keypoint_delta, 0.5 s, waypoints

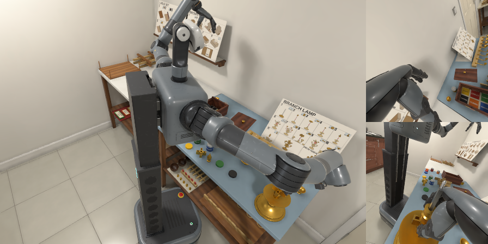R 482 788 531, -32 94 -12, -50 -6 86, 42, tips 18 17 124, 26 76 125, 6 77 125, -13 41 64. L 158 380 1393, 1 100 0, -99 1 -13, 96, tips 17 13 122, 29 -106 123, 6 -107 125, -18 -107 121. Base. Camera 966, 3 63 77, 100 -5 0

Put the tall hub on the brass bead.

R511490504497499504501499496t499500500i500500500m500500500r500499503 L501500500499500500499500500t500500500 B500500500
